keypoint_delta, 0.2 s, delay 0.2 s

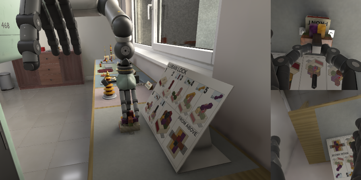R -143 26 291, 1 100 1, -8 -1 100, 126, tips 0 -75 145, 23 74 147, 0 74 147, -23 74 147. L -43 292 630, 0 100 -2, -22 2 98, 11, tips 0 16 144, 23 -78 145, 0 -12 146, -23 -87 141. Base. Camera 396, -1 33 95, 100 3 0

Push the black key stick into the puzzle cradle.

R500500500 L499522500503499489498499510t500477489i500500500m500534479r500497499 B500500500
